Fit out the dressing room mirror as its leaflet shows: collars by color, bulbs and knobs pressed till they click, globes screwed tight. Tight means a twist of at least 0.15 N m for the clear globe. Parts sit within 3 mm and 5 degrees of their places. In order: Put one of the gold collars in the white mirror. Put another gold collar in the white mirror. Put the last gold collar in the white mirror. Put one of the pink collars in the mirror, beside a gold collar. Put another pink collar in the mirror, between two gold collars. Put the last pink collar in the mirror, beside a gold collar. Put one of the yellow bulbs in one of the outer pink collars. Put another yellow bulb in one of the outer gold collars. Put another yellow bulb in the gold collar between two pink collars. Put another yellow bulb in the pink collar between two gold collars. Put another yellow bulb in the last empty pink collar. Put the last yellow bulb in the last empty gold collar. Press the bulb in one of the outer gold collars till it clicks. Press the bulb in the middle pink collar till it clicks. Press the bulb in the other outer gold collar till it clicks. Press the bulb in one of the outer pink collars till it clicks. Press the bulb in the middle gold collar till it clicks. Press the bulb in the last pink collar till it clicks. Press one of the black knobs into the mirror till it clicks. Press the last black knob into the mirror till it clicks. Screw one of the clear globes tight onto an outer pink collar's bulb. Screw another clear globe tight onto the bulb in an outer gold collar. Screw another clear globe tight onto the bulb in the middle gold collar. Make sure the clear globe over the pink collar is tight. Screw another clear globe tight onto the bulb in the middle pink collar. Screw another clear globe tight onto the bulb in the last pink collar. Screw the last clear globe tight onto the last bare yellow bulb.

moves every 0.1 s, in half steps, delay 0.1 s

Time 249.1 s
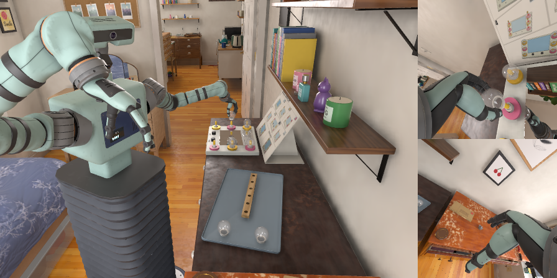C526 R456555366500600500588500452081t513490603i518589604m503590605e375552365 L527650645499600499430499428041t513488605i518435605m503435605e440617610

L498542499
L498524499500504500500
L498508499500528500500
L496500500500554500500
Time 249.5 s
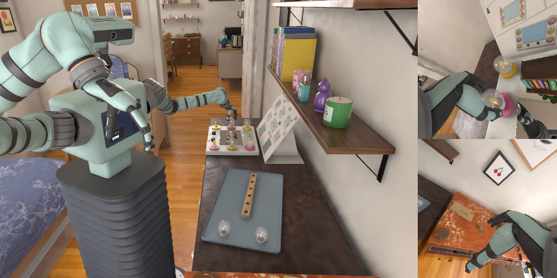C526 R456555366500600500588500452081t513490603i518589604m503590605e375552365 L527659645499600499429499429041t513488605i518435605m503435605e439621608

L494498498500576500500e490488508
L496500500500594500500
L496498500498600499500
L496498500498598499500
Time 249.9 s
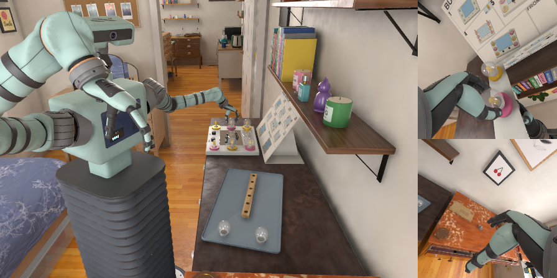C526 R456555366500600500588500452081t513490603i518589604m503590605e376552365 L527660645498600500403499476041t513488605i518434605m503435605e439618609

L496498500498586499500
L496498500501568498500
L496496500501538498500
hold
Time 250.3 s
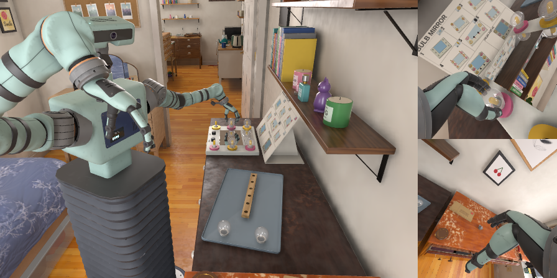C526 R456555366500600500588500452081t513490603i518589604m503590605e376552365 L526660645500600501408500539041t513488605i518434605m503435605e451614609

Lt499489498i499508499m501506499
hold
Lt499492499i499506499m501504499
Lt500497500i500502500m500502500
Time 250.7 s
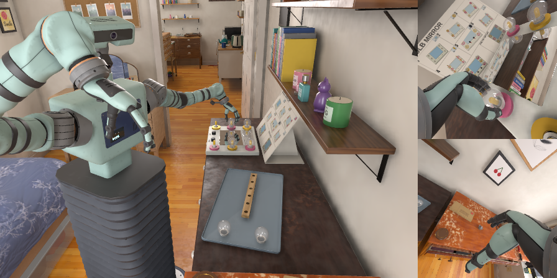C526 R456555366500600500588500452081t513490603i518589604m503590605e375552365 L526660645500600500410500544041t513488604i517434605m504434605e453613609

L497496501t501501500i501500500m499500500
L497494501t501501500i501499500m500499500
L497490501t500502500i500498500m500498500
L494482501499494502500t500502500i500498500m500497500
L491476504500486500500t500506500i500495500m500494500
